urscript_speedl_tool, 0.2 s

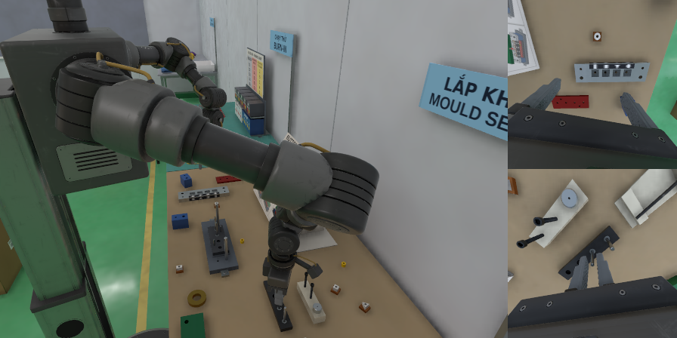R 68 671 562, 0 100 0, -27 0 -96, 17. L -163 586 1149, 1 100 0, -100 1 -1, 110. Base. Camera 728, 0 46 89, 100 0 0

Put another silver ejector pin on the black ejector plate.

speedl(in_tool([0.000, 0.000, 0.000, 0.00, 0.00, 0.00]), a=5) # right
rq_move(255) # right
speedl(in_tool([0.000, 0.000, 0.000, 0.00, 0.00, 0.00]), a=5) # left
rq_move(0) # left
set_base([0.000, 0.000, 0.00])
